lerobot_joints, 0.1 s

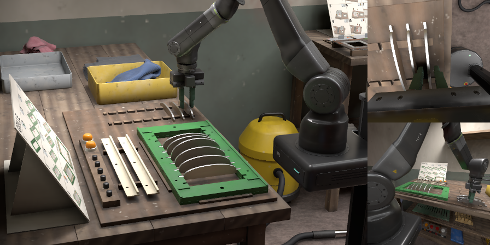R joints 43 43 87 0 50 47, 382 -389 904, 0 0 -100, -100 -1 0, 23. Torso joints 469. Base. Camera 968 1551 1625, -26 -89 -36, -96 28 0
{"j1.pos": 42.8, "j2.pos": 42.9, "j3.pos": 87.3, "j4.pos": -0.4, "j5.pos": 49.7, "j6.pos": 46.8, "grip.pos": 21, "t1.pos": 469.1, "forward.pos": 0.0, "left.pos": 0.0, "turn_left.pos": 0.0}

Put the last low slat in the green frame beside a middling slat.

{"j1.pos": 42.8, "j2.pos": 43.8, "j3.pos": 87.8, "j4.pos": -0.5, "j5.pos": 48.3, "j6.pos": 46.8, "grip.pos": 21, "t1.pos": 469.2, "forward.pos": 0.2, "left.pos": -0.1, "turn_left.pos": 0.0}
